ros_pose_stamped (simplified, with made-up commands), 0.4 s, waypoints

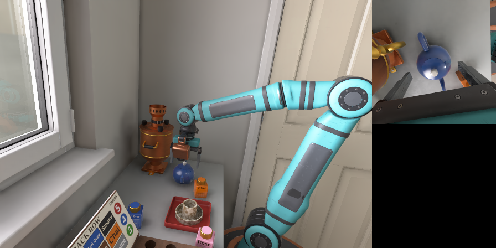R 434 62 92, 0 0 -100, -93 -36 0, 110. Camera -66 806 558, 54 -79 -30, -81 -58 8
pose: {position: {x: 0.4344, y: 0.0622, z: 0.0916}, orientation: {x: -0.825, y: 0.565, z: -0.002, w: 0.000}}
gripper: {position: 0.1095}

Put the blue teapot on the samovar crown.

pose: {position: {x: 0.4344, y: 0.0616, z: 0.0350}, orientation: {x: -0.825, y: 0.564, z: -0.002, w: 0.000}}
